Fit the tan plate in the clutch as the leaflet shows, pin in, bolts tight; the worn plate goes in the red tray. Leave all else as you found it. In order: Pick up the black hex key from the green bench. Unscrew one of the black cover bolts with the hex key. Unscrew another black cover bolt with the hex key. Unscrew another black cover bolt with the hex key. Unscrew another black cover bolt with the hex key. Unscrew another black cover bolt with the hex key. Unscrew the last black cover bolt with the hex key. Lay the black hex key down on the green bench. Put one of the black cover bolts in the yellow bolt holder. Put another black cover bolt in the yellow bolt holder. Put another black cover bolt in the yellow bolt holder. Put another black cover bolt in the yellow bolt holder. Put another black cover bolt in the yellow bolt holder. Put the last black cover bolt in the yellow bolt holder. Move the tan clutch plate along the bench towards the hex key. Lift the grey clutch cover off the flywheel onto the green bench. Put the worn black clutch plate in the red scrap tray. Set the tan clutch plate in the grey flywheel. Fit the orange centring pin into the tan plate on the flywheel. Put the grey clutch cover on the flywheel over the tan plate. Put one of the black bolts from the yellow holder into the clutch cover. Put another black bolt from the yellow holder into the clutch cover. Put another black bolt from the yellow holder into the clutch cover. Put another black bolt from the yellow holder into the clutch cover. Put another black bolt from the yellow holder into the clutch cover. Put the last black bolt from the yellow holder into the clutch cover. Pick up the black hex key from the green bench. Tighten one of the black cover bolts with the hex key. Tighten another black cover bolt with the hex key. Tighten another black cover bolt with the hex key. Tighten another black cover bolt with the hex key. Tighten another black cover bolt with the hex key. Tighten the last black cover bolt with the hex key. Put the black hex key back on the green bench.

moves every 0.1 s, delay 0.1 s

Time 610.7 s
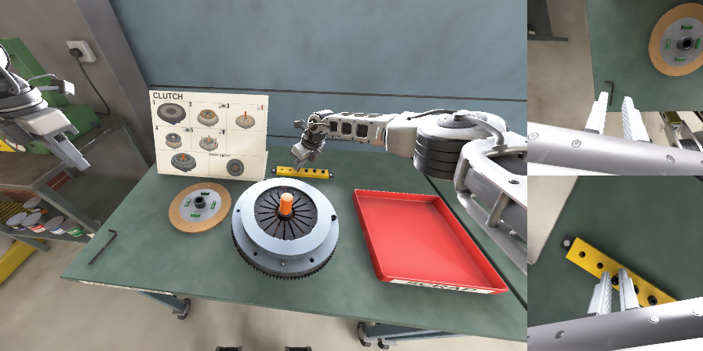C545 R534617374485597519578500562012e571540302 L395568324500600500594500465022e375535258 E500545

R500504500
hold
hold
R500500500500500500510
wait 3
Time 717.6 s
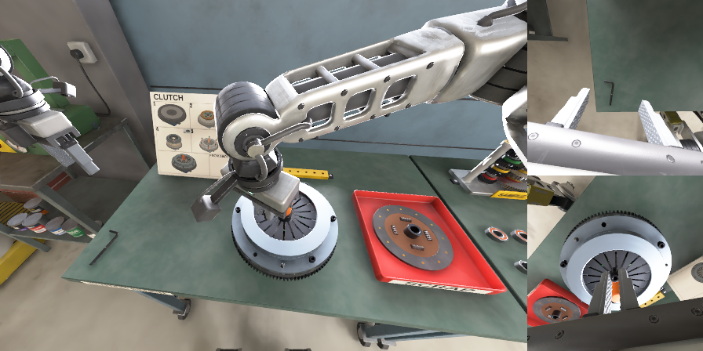C545 R498580293511598515419500559012e559510301 L395569323500600500594500465072e374530256 E500545

R490525481499501501500
R499527496
R502524503
R502519503
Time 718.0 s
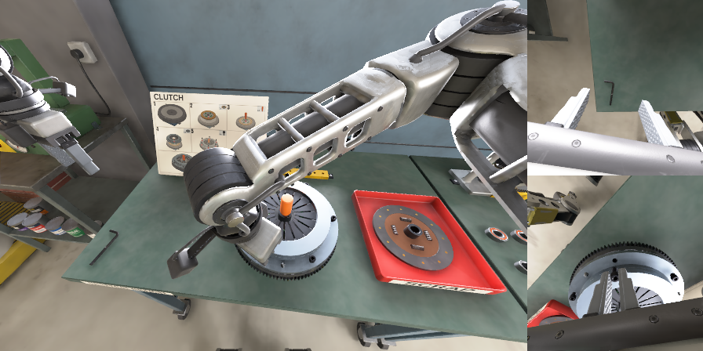C545 R495591286510599514420500560012e553516303 L395569323500600500594500465072e374530256 E500545

R501511502
hold
hold
R500500500
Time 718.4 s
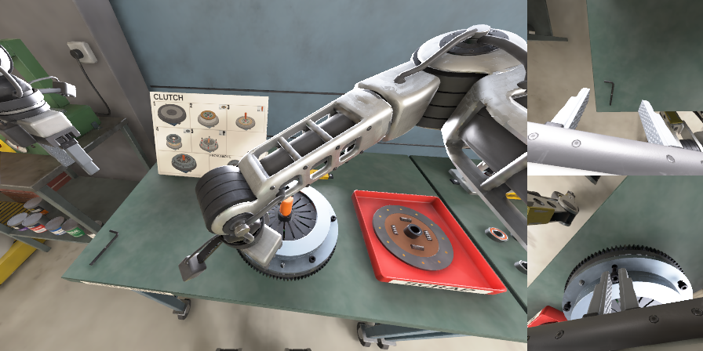C545 R495595287510599514420500560012e553518303 L395569323500600500594500465072e374530256 E500545

hold
R500501500
R500502500
R500503500
R500503500
R500504500
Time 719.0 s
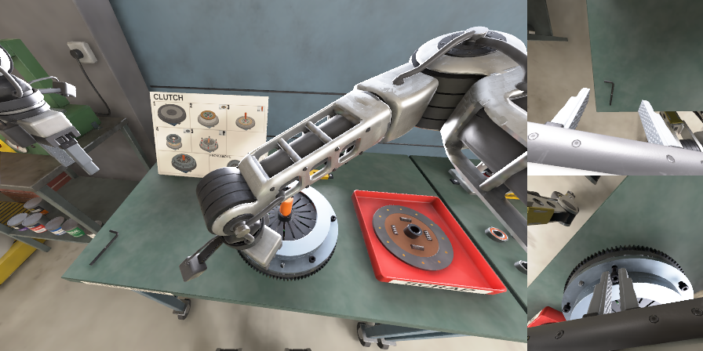C545 R495596287510599514420500560012e553518303 L395569323500600500594500465072e374530256 E500545

R500504500
R500504500
R500504500
R500504500
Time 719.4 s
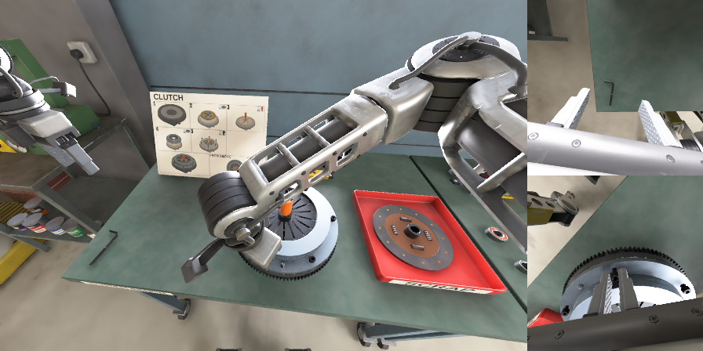C545 R495598287510599514420500560012e553520304 L395569323500600500594500465072e374530256 E500545

R500503500
hold
hold
R500500500
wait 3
R500500500500500500512 L499507495500500500460
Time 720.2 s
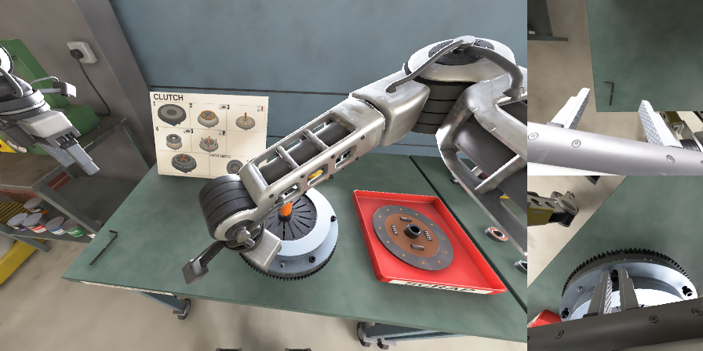C545 R495599287510599514420500560012e553520304 L395569323500600500594500465072e374530256 E500545

L497516488500499500460
R499496500 L493527482500498500460
R499492499 L491536477500497500500
R499486498 L492541470500497500500
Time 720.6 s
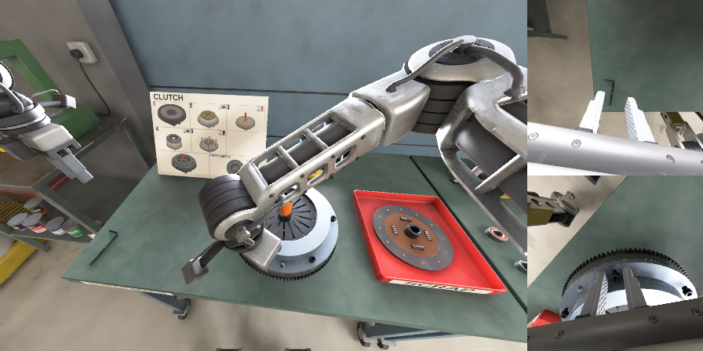C545 R495598287510599514420500560024e553520304 L394576319500600500594500467030e372531251 E500545

R500480498500501500500 L494543465500497500500
R507476500500508500500 L495541467500497500500
R518474504499517500500 L495538473500497500500
R533470508498533502500 L496530482500498500500
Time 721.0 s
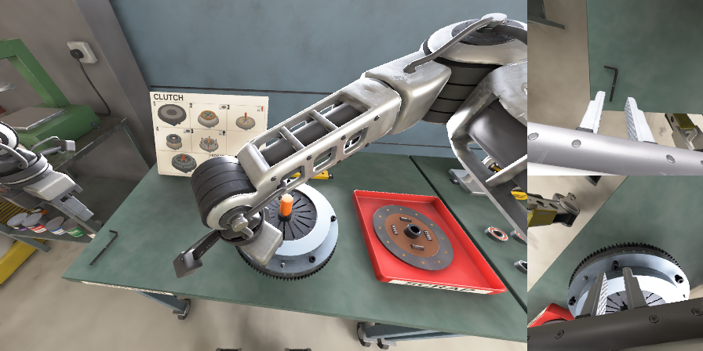C545 R496590286511599513423500564024e555515303 L391594305500600500596500471030e370532237 E500545

R542468510498546503500 L498520490
R536474508499544502500 L500510496500499500500
R526482506499537501500e532489488
R521485505499533502500e528490487
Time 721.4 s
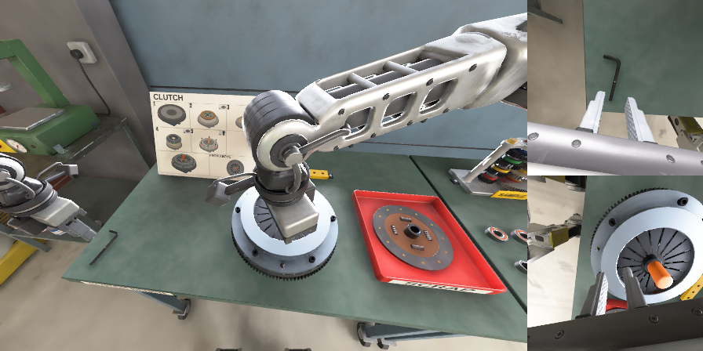C545 R512576290512599503477500597024e577508297 L389604300500600500596500474030e369532233 E500545

R520485505500532502500
R521485505500532502500
R520485506501532502500 L500500500
R520485506501532501500
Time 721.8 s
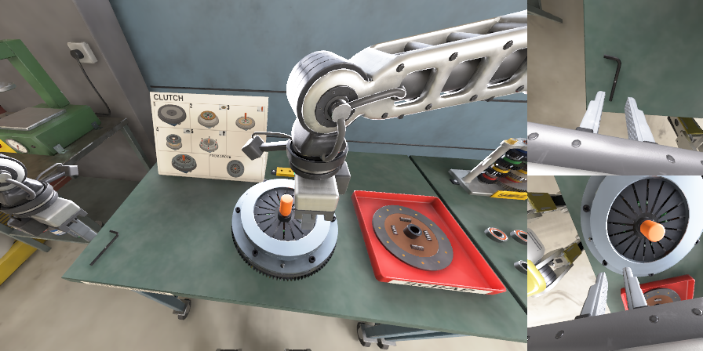C545 R521571292509600498520500598024e587506292 L389604300500600500596500474030e369532233 E500545

R520485505501532501500
R521485506501532502500
R521485506501532502500e523494478
R521484507502533501500
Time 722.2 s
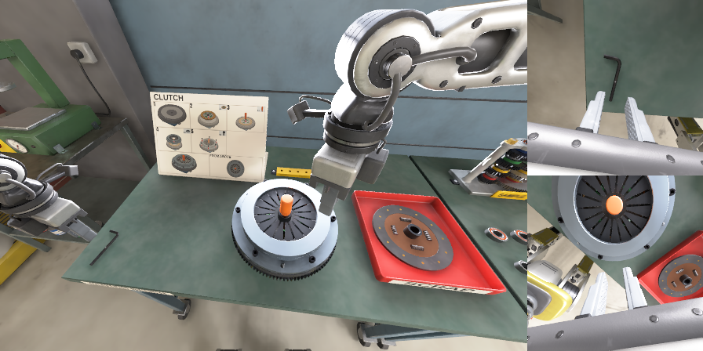C545 R531563294504600496569500572024e601503282 L389604300500600500596500474030e369532233 E500545

R522483507502533501500
R529479509502536501500
R534476510502537500500
R529479509502529500500
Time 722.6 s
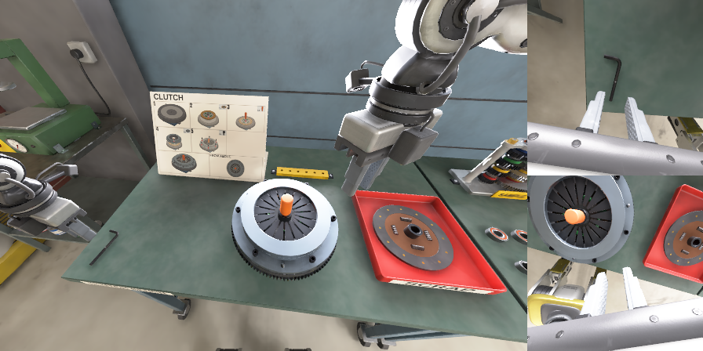C545 R542554298500600498596501527024e610503271 L389604300500600500596500474030e369532233 E500545

R520486506501519500500
R510493503501509499500
hold
hold
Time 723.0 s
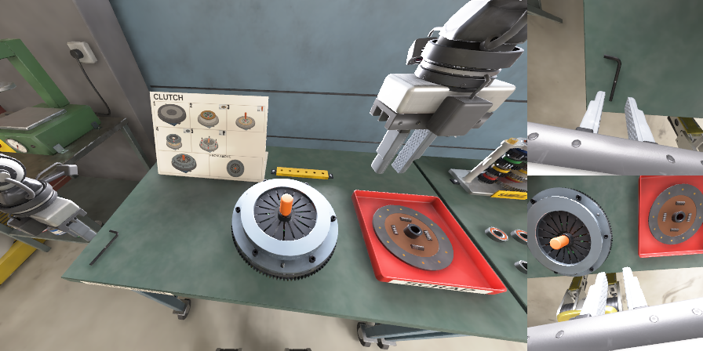C545 R550549300500600500600500503024e613503267 L389604300500600500596500474030e369532233 E500545

R500500500500500500500 L499507497
L498516494
L497525490
L496531487
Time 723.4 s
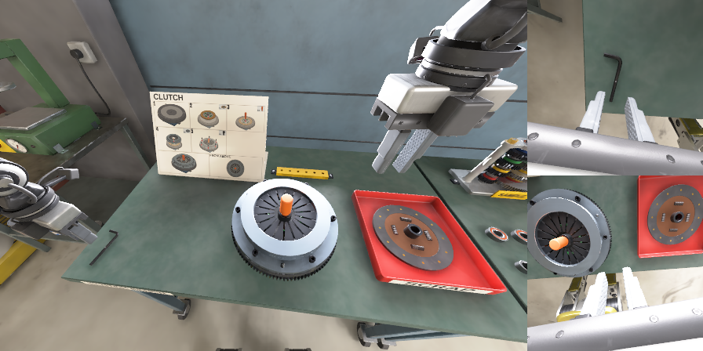C545 R550549300500600500600500503024e613503267 L389607299500600500596500474030e369532232 E500545

L497530489500499500500
L498525493
L499519497
L499514499
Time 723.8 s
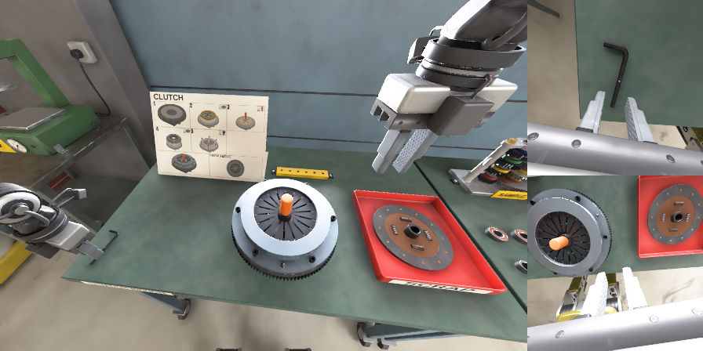C545 R550549300500600500600500503024e613503267 L388621294500600500597500474030e369533233 E500545

L500509500
L501505500
L500502500
L500502500
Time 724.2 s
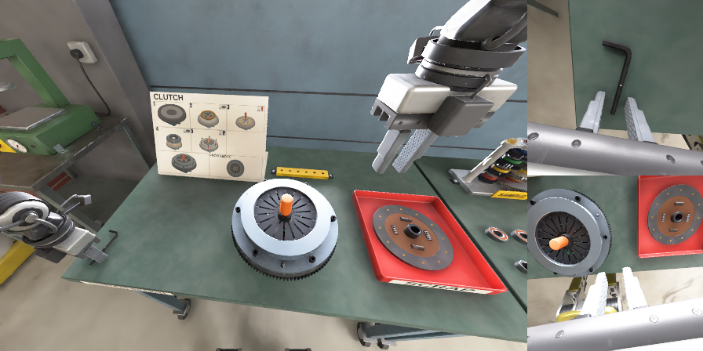C545 R550549300500600500600500503024e613503267 L387624294500600500597500474030e369533234 E500545

hold
hold
L500502500500500500470
hold
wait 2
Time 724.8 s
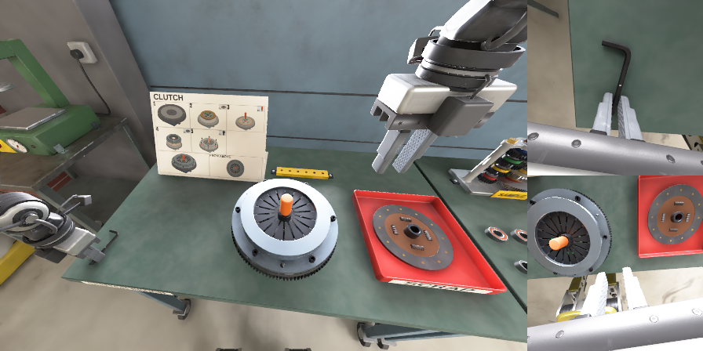C545 R550549300500600500600500503024e613503267 L387624294500600500597500474006e369533234 E500545

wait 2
R497500501 L500497500
R493500502 L500487500
R488499503e491491507 L501472501500499500500
R483498504 L502459503
